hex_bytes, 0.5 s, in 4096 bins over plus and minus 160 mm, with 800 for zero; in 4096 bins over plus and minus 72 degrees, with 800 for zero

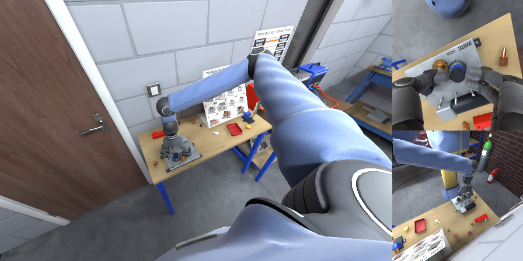R -126 736 497, 1 100 0, -100 1 1, 32, tips 0 -28 159, 15 26 160, -15 26 160. Base. Camera 808, 0 72 69, 100 0 0

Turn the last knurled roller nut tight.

7F98057FD7FB7F9252CB1800800800800800800800800800800800800
